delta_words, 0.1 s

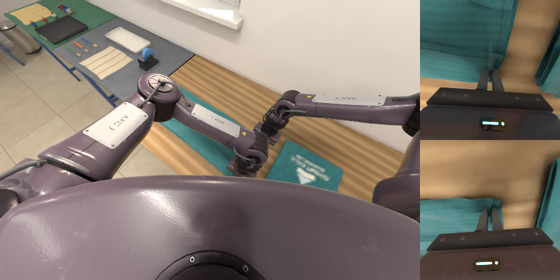R 250 647 299, 0 100 0, 80 0 -60, 9. L 123 647 135, 1 100 0, 80 -1 -60, 9. Base. Camera 664, 0 90 44, 100 0 0

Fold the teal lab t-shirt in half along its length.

R down 1 tipaway 0 open 1 L down 1 tipaway 0 close 3 B500500500
